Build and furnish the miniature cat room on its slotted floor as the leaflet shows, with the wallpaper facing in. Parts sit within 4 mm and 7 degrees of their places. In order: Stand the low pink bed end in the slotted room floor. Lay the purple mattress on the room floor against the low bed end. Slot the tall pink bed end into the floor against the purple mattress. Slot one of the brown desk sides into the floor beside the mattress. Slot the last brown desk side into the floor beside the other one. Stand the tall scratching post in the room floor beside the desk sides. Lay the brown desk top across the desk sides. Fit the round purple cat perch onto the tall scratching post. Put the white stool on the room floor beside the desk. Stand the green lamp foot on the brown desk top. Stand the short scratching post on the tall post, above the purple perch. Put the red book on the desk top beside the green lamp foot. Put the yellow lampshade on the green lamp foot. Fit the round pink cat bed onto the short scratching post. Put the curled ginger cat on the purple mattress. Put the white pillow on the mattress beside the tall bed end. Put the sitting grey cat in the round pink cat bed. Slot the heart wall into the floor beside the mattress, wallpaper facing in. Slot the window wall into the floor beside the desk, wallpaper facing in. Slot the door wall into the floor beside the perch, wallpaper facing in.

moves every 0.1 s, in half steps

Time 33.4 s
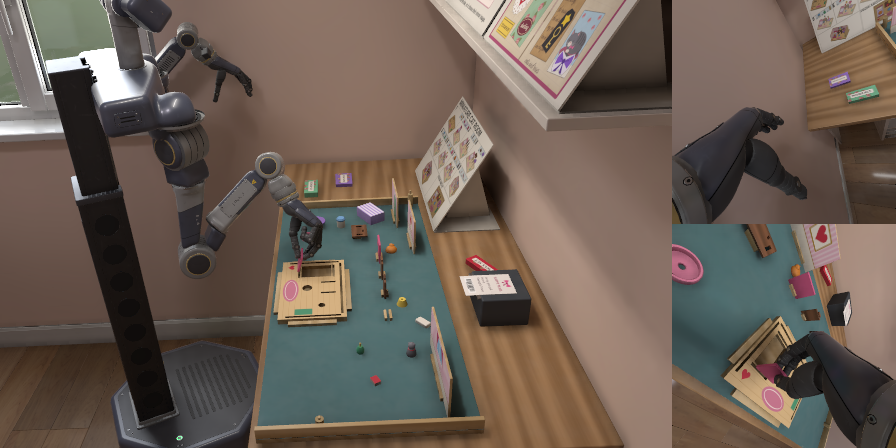C530 R468706575480587454597525505001t515538624i524555625m506555625r490542558l479541553e401705576 L408653741500600500409500458096t515512623i521394624m504394625r487393622l472396602e325651739

hold
hold
hold
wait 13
Re497500508
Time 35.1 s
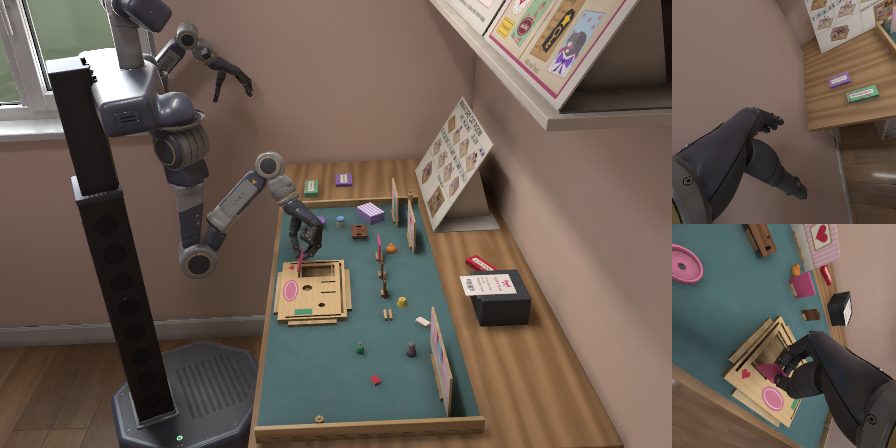C530 R468705575480587454597525505001t515538624i524555625m506555625r490542558l479541553e401705576 L408653741500600500409500458096t515512623i521394624m504394625r487393622l472396602e325651738

hold
hold
hold
R499504499497502500500
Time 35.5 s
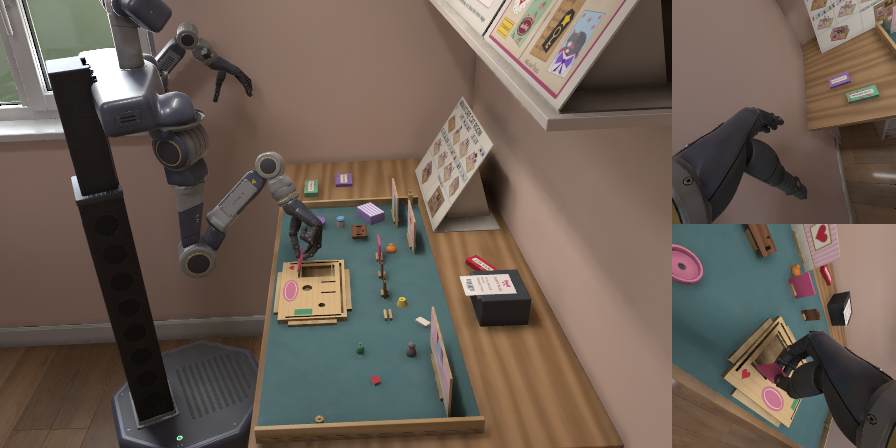C530 R468706575480586454597525505001t515538624i524555625m506555625r490542558l479541553e401705577 L408653741500600500409500458096t515512623i521394624m504394625r487393622l472396602e325651738

R499508501493502501500
R499514501493502501500
R499516499
R499512499
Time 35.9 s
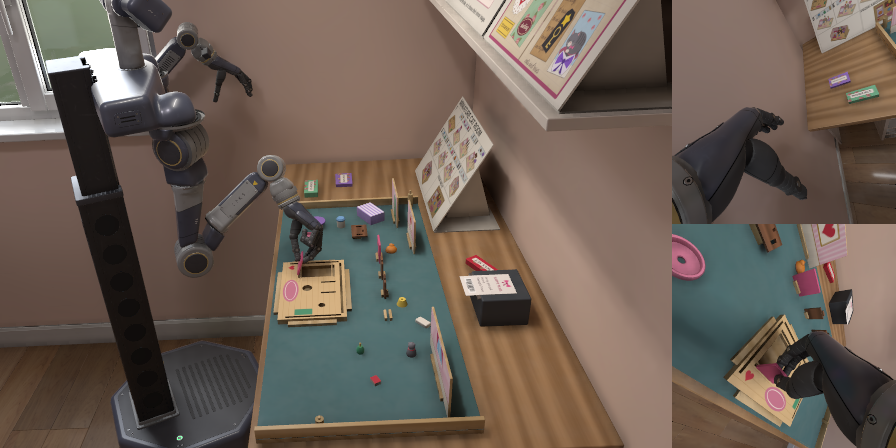C530 R468708575479584451597526502001t515538624i524555625m506555625r490542558l479541553e399705578 L408653741500600500409500458096t515512623i521394624m504394625r487393622l472396602e325651738

R500508497
R503504497
hold
R501500499500500497500
